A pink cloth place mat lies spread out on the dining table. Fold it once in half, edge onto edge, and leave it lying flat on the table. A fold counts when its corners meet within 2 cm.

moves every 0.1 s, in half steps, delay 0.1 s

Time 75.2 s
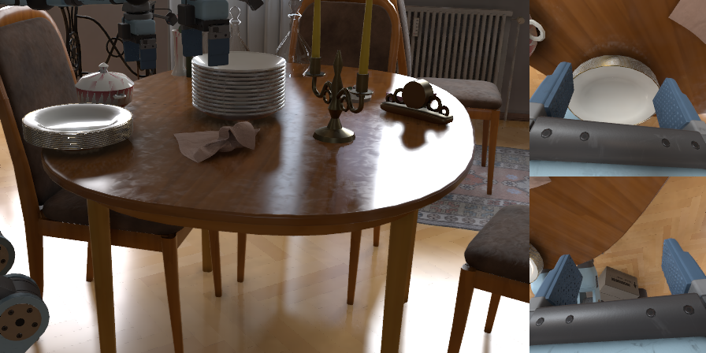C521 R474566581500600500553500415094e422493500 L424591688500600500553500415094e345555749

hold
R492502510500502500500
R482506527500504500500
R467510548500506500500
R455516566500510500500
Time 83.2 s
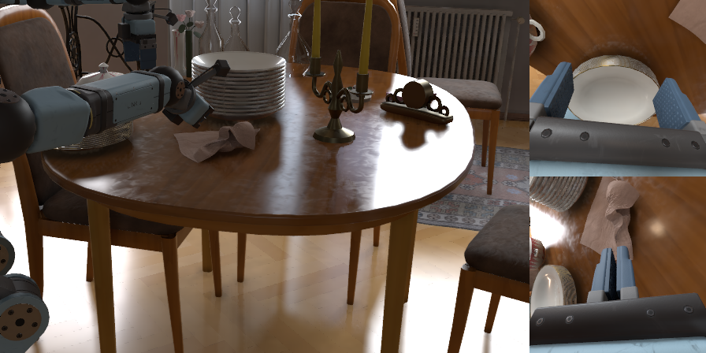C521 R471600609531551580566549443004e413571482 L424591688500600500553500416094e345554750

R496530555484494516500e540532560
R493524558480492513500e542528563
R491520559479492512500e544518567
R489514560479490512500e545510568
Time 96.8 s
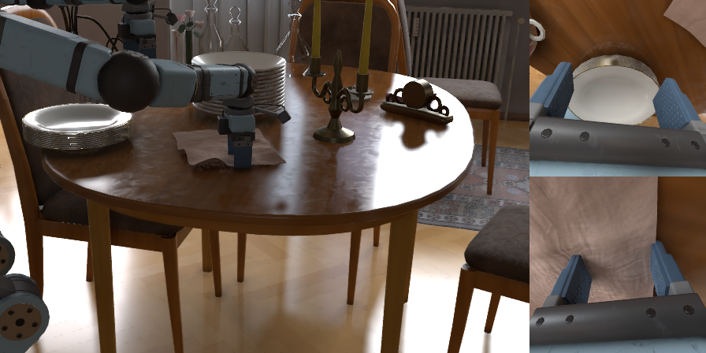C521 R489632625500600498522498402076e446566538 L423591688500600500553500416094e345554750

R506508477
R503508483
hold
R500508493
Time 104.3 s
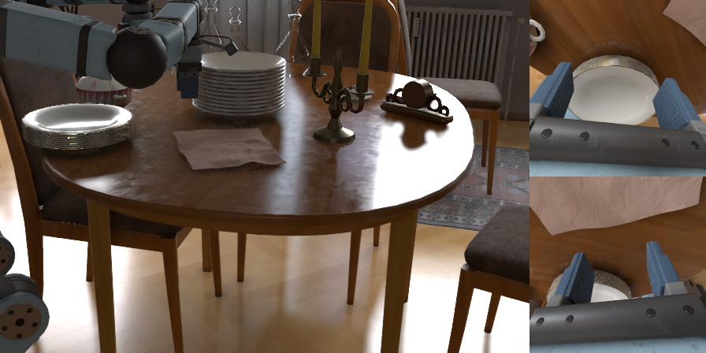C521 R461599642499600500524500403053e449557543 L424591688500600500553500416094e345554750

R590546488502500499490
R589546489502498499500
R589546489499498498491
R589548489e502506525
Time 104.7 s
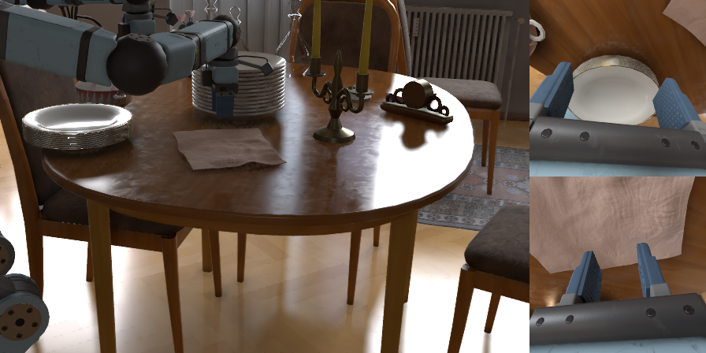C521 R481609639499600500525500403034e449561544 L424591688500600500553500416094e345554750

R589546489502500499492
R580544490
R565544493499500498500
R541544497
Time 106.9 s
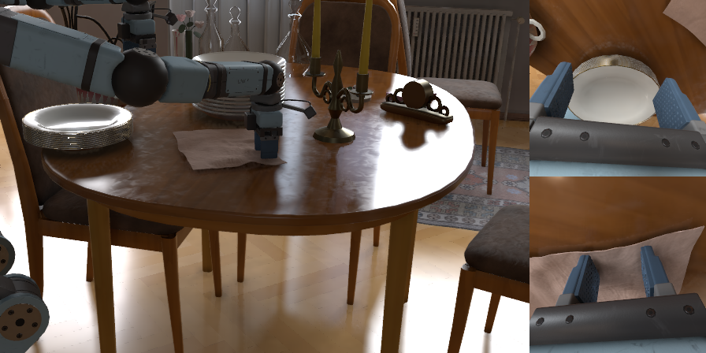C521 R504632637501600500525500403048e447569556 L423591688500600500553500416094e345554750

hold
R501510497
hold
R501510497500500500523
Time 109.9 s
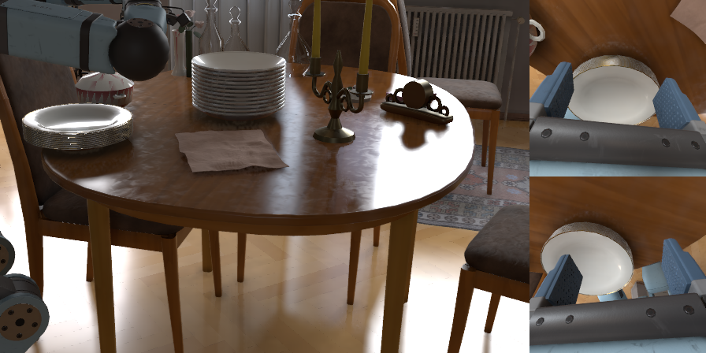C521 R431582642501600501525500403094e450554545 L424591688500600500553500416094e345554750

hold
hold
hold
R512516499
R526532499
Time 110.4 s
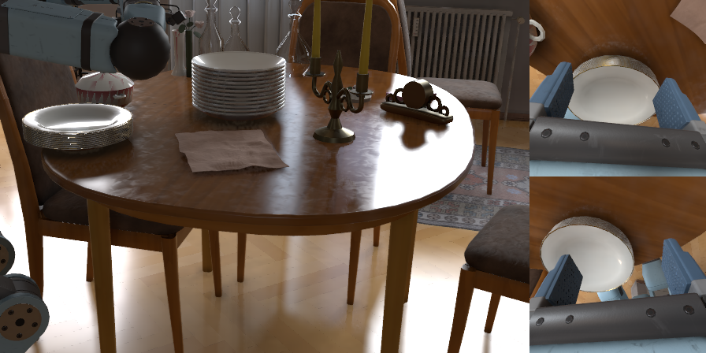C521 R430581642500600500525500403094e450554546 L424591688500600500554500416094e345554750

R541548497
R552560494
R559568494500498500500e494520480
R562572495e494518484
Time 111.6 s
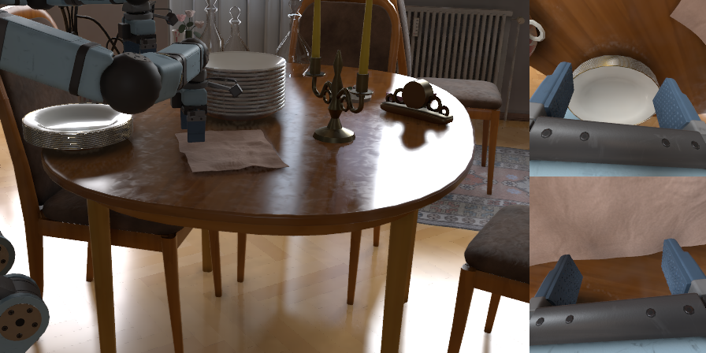C521 R462622639499600500526500403094e446568541 L424591688500600500553500416094e345554750

R503542501e497512507
R501536502e499506506
R500520500e499504503
hold
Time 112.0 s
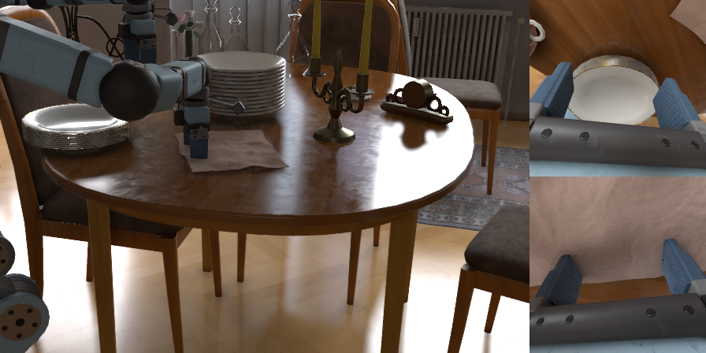C521 R463632639500600500526500403094e445571542 L424591688500600500553500416094e345554750

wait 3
R497508499
hold
R497508499500500500490
R497508499500500500490
R497510499498500501490
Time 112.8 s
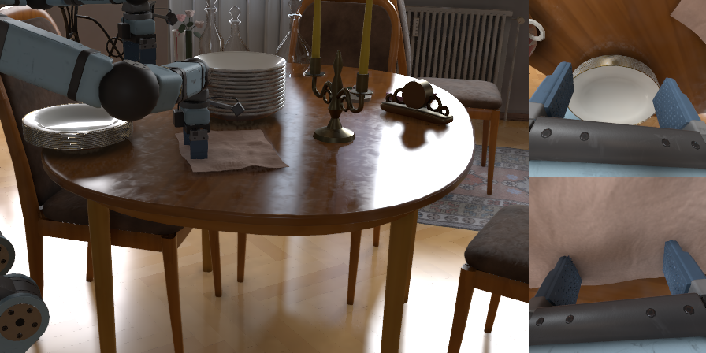C521 R463632639500600500525500403094e445571542 L424591688500600500553500416094e345554750

R499508498499500503495
hold
R499510498500500500500
R500510500500500500490
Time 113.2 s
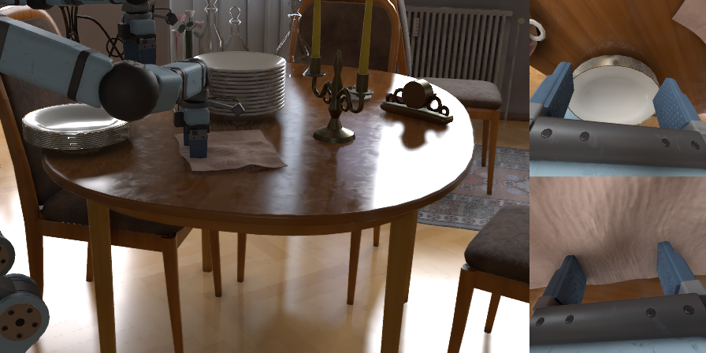C521 R462632639499600500526500403081e445571542 L423591688500600500554500416094e345554750

hold
R500508500500500500497
hold
R499508498500500500490
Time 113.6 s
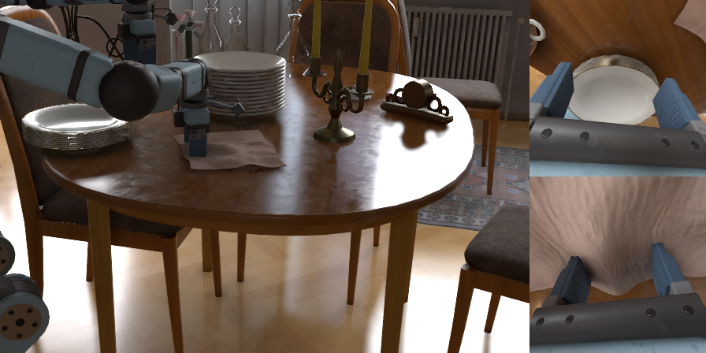C521 R462632639500600500526500403069e445571542 L423591688500600500553500416094e345554750

hold
R500508500500500500497
hold
R499510498498500501490
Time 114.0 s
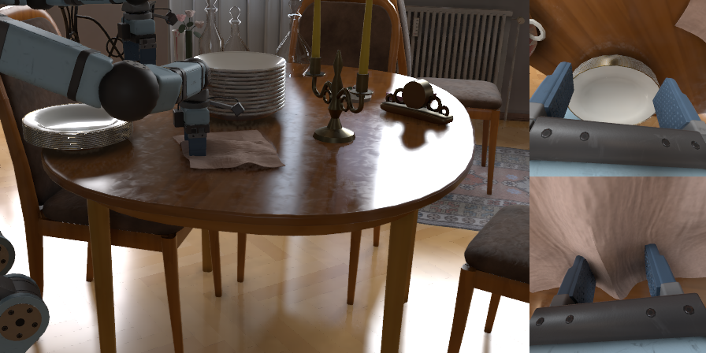C521 R462632639500600500526500403056e445571542 L423591688500600500553500416094e345554750

hold
R500508500500500500497
hold
hold
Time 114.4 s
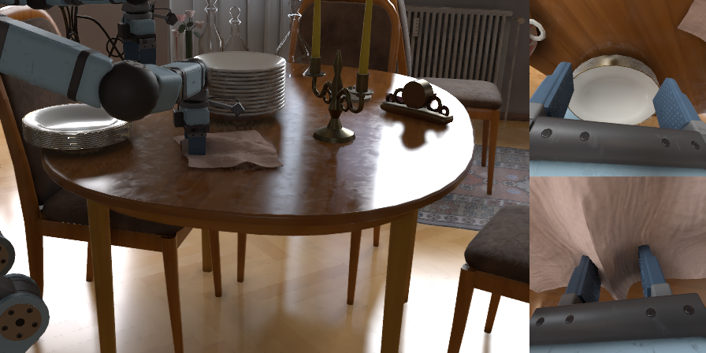C521 R462632639500600500526500403044e445571542 L423591688500600500553500416094e345554750

hold
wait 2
R502490499500500500506
R507478500498500501513
R527480508
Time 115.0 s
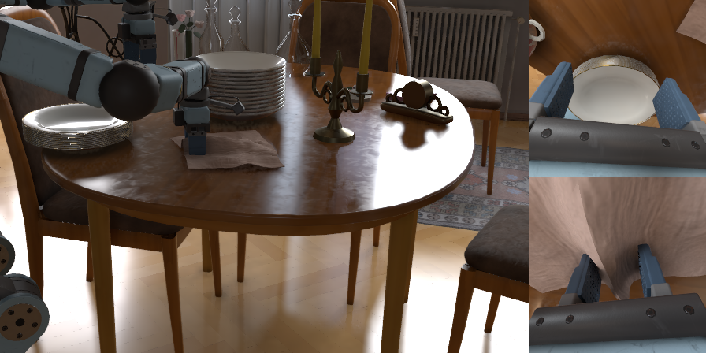C521 R463631639500600500526500403044e446571542 L424591688500600500553500416094e345554750

R548488514500500500514
R567496518
R577500518500500500509
R578500520
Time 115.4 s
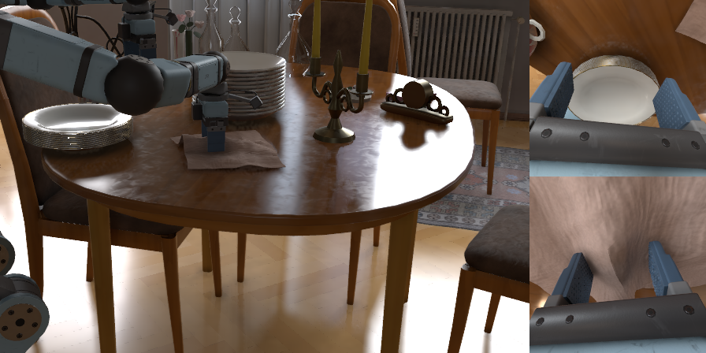C521 R475628642499600499526500403074e447570546 L424591688500600500553500416094e345554750

R578500520502500499508e506492549
R579500522e506486552
R577500521499500498505
R563504518
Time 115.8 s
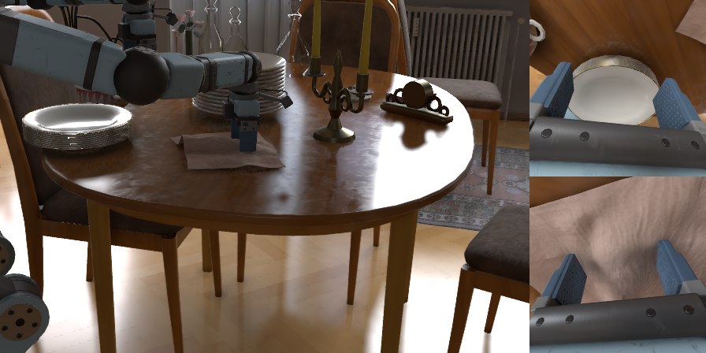C521 R492628647499600500526500403088e448568557 L424591688500600500553500416094e345554750

R548508514
R528518506502500499500
R508524502
R500518500
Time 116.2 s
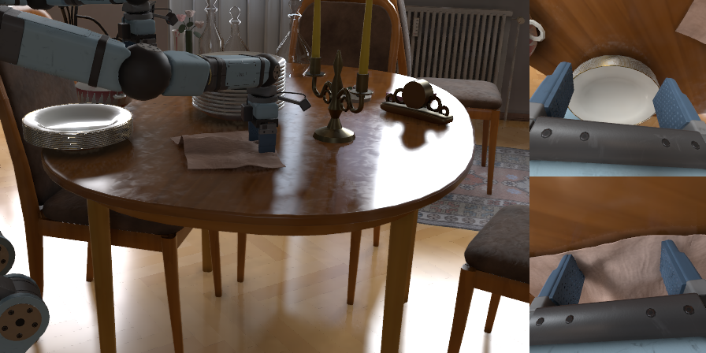C521 R501632649499600500526500403088e447569567 L424591688500600500553500416094e345554750

hold
R500508500
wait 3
R500510500
hold
R500510500500500500490
R500512500500500500490
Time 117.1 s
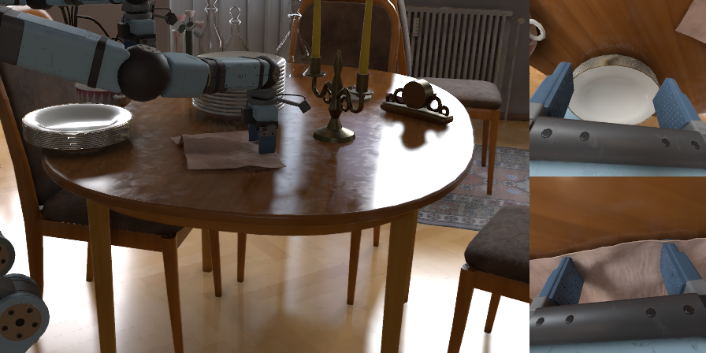C521 R501632649500600500526500403088e447569567 L423591688500600500553500416094e345554750

R500512500500500500490
R500512500498500501495
hold
hold
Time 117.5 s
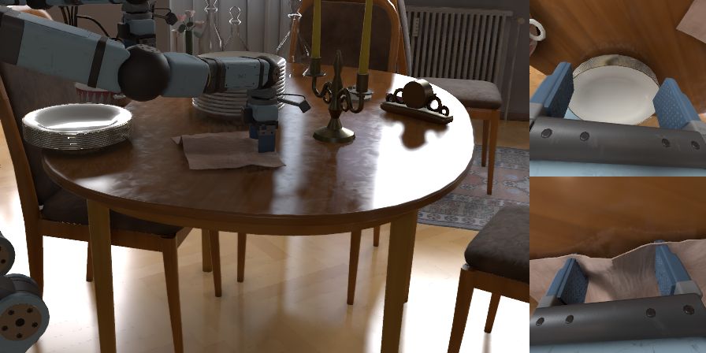C521 R501632650500600500526500403075e447569567 L423591688500600500553500416094e345554750

R499512498500502500490
hold
R501512497498500501497
hold
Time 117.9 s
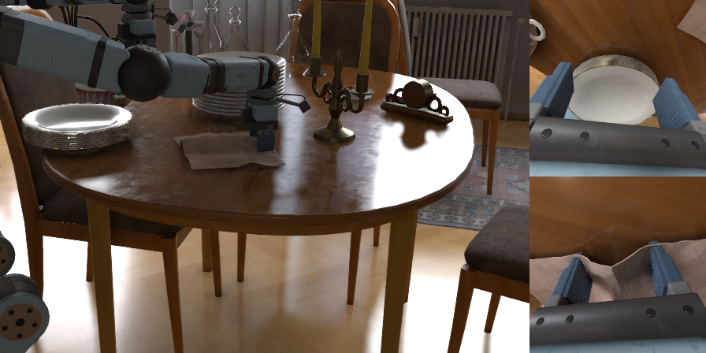C521 R501632650500600500525500403063e447569567 L423591688500600500553500416094e345554750

R499512498500500500490
hold
R501512497498500501497
hold
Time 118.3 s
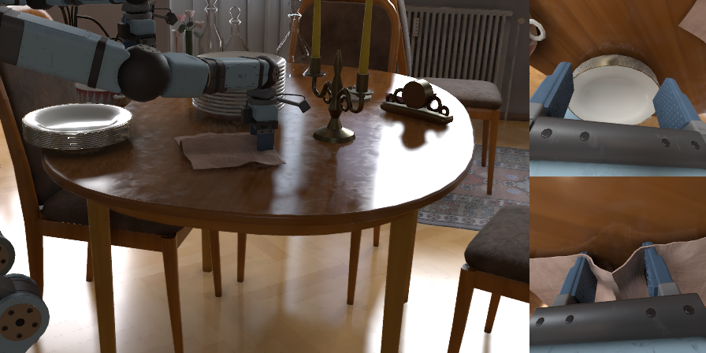C521 R501632650500600500526500403051e447569567 L423591688500600500554500416094e345554750

R499512498500500500495
hold
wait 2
R501514497
hold
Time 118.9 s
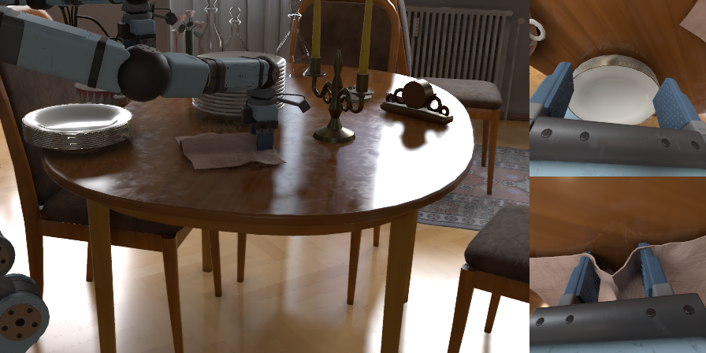C521 R501632650500600500526500403046e447569567 L423591688500600500553500416094e345554750

hold
R500492500498500501504
R496482498499500503509
R476482492
R451486484500500500509
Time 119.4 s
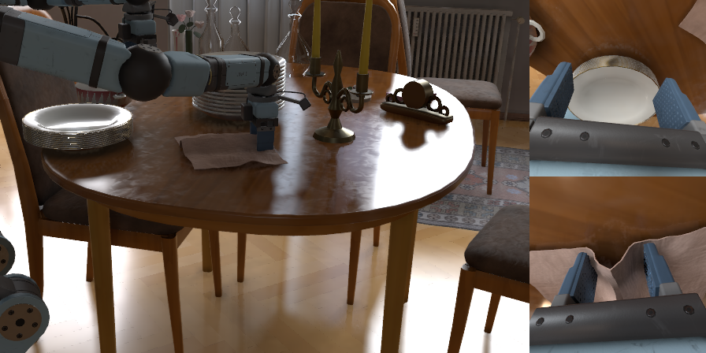C521 R500630649499600500526500403055e447569566 L424591688500600500553500415094e345554750

R436492480
R431500479
R438508483e497504456
R456512488e498502472
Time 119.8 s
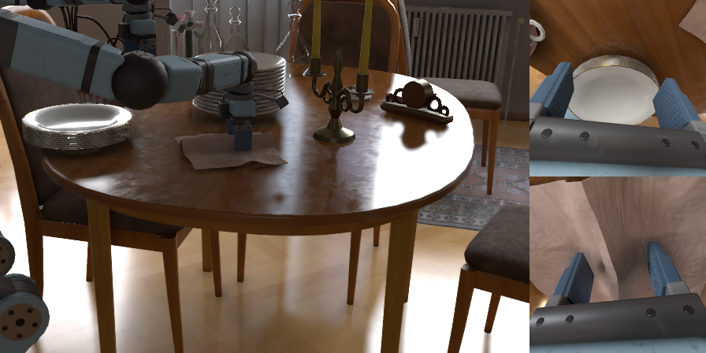C521 R486629645500600500526500403064e447570555 L424591688500600500554500416094e345554750

R477520494
R492526498
R499518498
hold
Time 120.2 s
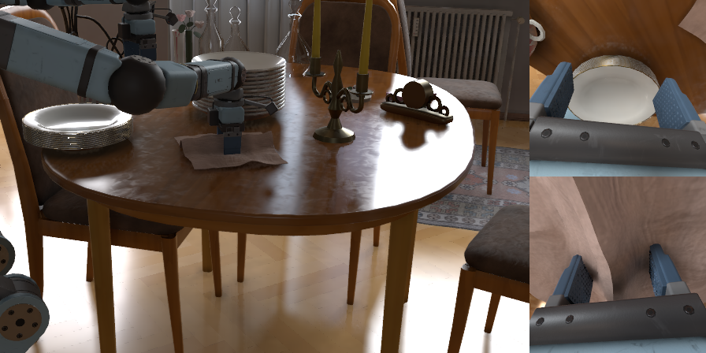C521 R482632644500600500526500403064e447571551 L424591688500600500553500416094e345554750

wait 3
R500510500
hold
hold
R500510500500500500490
R499510503500500500490
R499510506500500500490
R498510508498500501490
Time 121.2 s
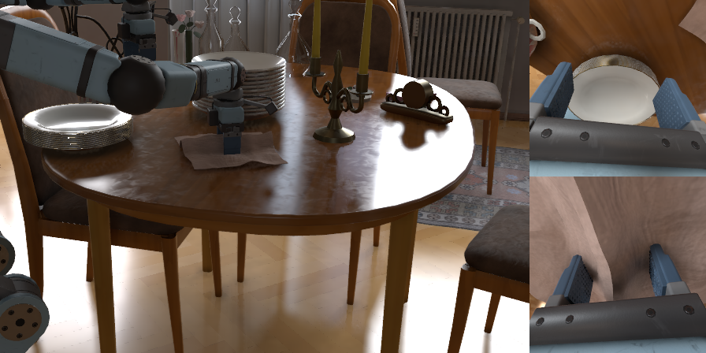C521 R482632644500600500526500403059e447571551 L423591688500600500554500416094e345554750

R498510511498500501490
R498510511500500500490
R498510508500500500490
R498510511500500500490
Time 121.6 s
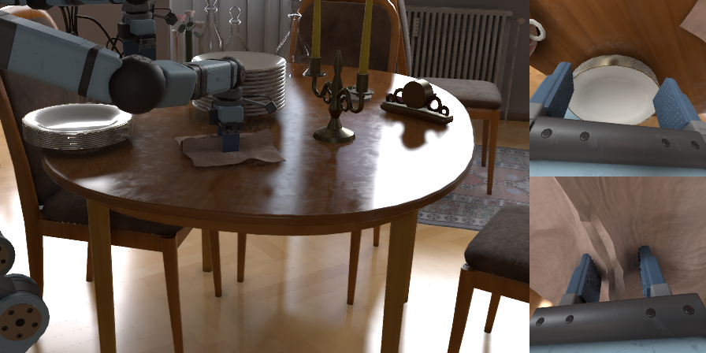C521 R481632646500600500526500403043e447571553 L423591688500600500553500416094e345554750

R498510511500500500490
R498510511498500501490
R498510508498500501490
R499510506500500500490
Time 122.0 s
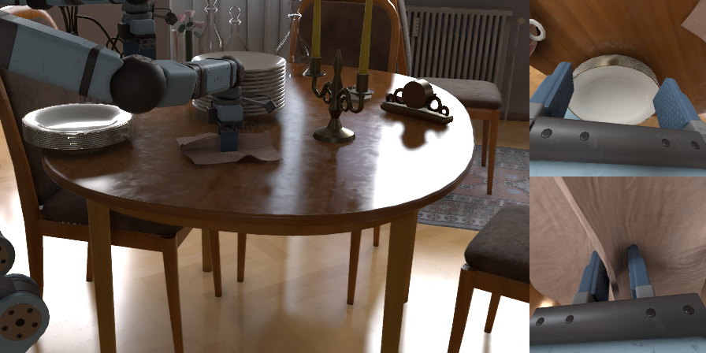C521 R481632648500600500526500403024e447572555 L423591688500600500554500416094e345554750

R498512501500500500492
R500512500
R500512500500500500497
hold
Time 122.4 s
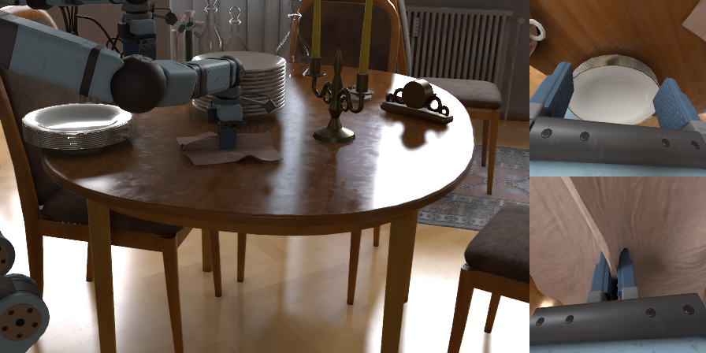C521 R481632649500600500526500403005e447572556 L423591688500600500553500416094e345554750

hold
hold
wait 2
R498490501498500501500
R498478504
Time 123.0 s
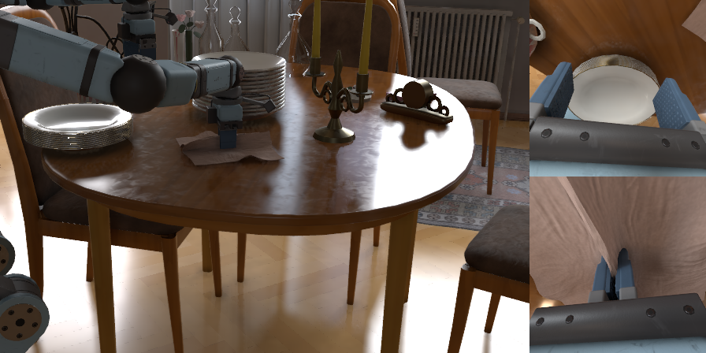C521 R480632649500600500525500403002e447572556 L423591688500600500553500416094e345554750

R498460511492500498500
R493448519483500497500
R495442525482500495500
R497442524482500495500
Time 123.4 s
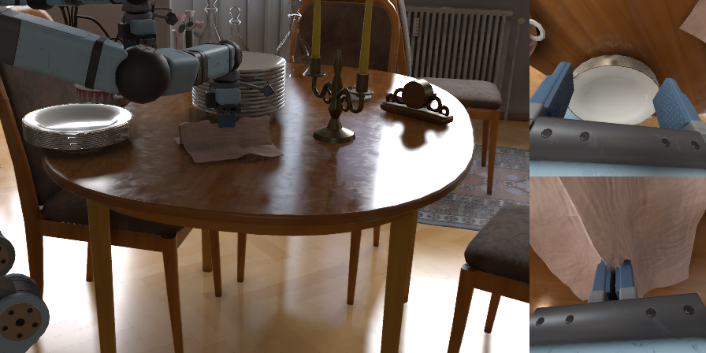C521 R479623652502600492525492404002e448568560 L424591688500600500553500416094e345554750

R494442521483500497500
R493442519488500496500e506462534
R495442518491500497500
R497444517492500498500
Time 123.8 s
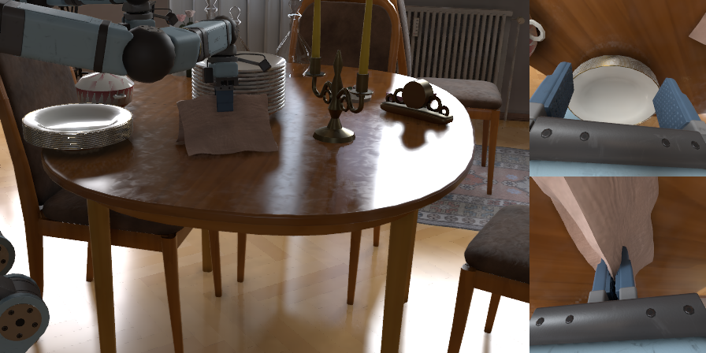C521 R478609656505598481525480405002e449561568 L424591688500600500553500416094e345554750

R498456511492500498500
R498468508
R499484506
hold
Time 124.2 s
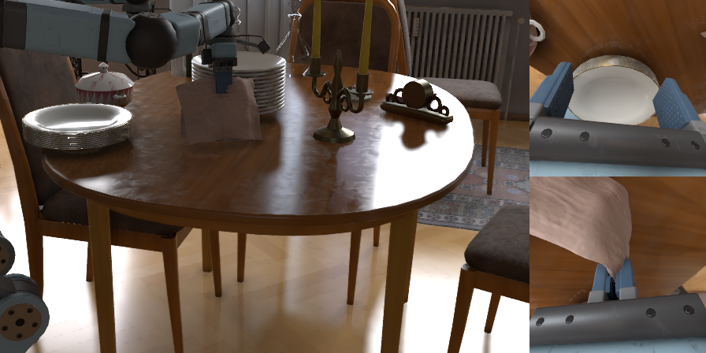C521 R478600659506597477525476406002e449556573 L424591688500600500553500416094e345554750

hold
hold
hold
hold
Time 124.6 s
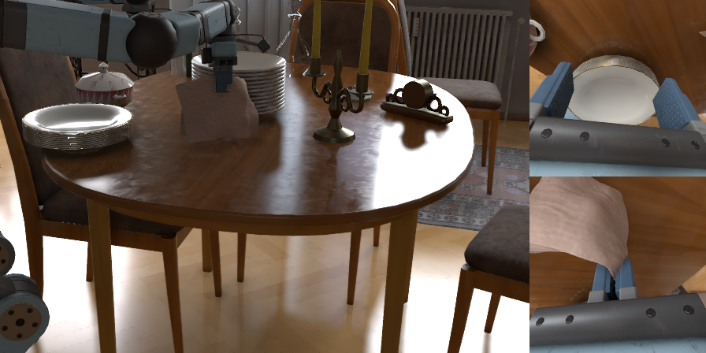C521 R478600659506597477525476406002e449555573 L424591688500600500553500416094e345554750

hold
hold
hold
hold
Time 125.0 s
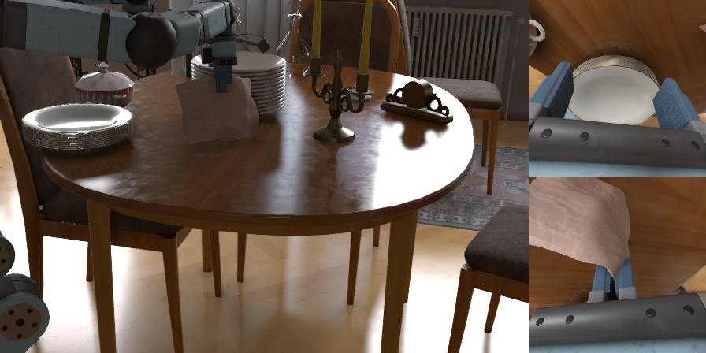C521 R478600659506597477525476406002e449555573 L424591688500600500554500416094e345554750

hold
hold
hold
hold
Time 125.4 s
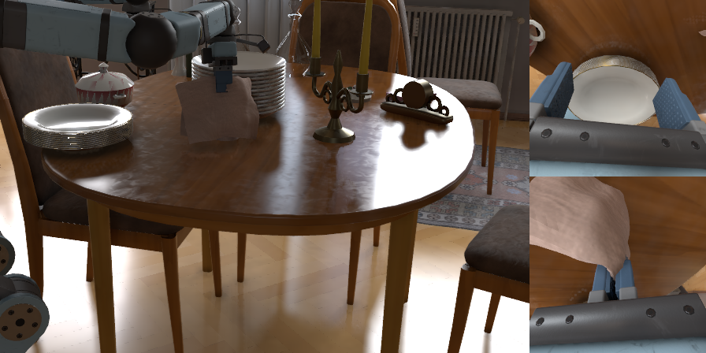C521 R478600659506597477525476406002e449555573 L424591688500600500554500416094e345554750

hold
hold
hold
hold
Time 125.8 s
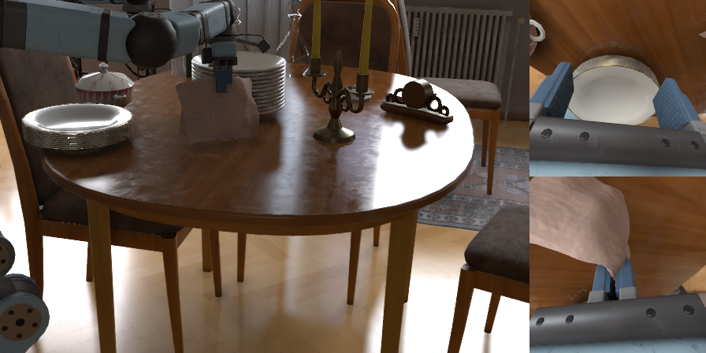C521 R478600659506597477525476406002e449555573 L424591688500600500554500416094e345554750

hold
hold
hold
hold
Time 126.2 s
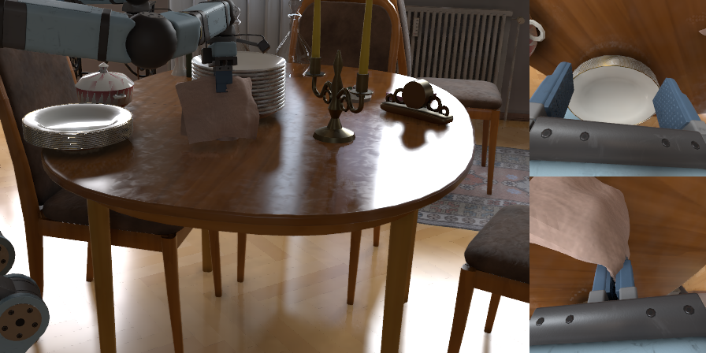C521 R478600659506597477525476406002e449555573 L424591688500600500554500416094e345554750

hold
hold
hold
R502512489511500502500
R506524477523500506500
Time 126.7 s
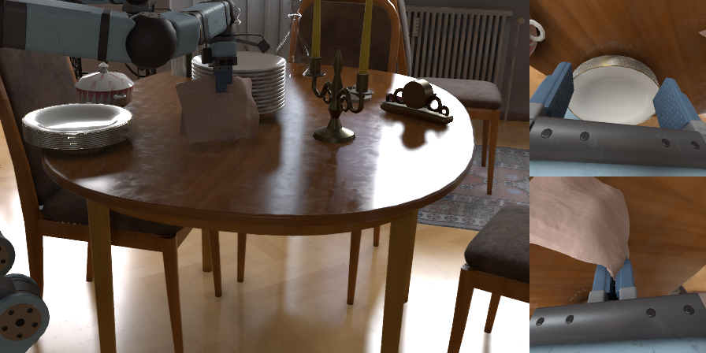C521 R478600659506597477525476406002e449555573 L424591688500600500554500416094e345554750

R509530463526500507500
R512526456526500507500
R513524448523500506500
R515520440523500506500e494514415
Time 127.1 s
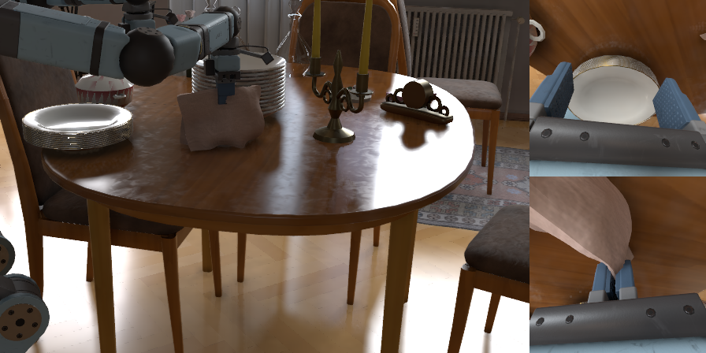C521 R480606652501600495526495403002e449561558 L424591688500600500554500416094e345554750

R517514436521500506500e490508413
R518510433515500504500e488508424
R518508433512500504500e486506428
R516508434515500504500e484502429
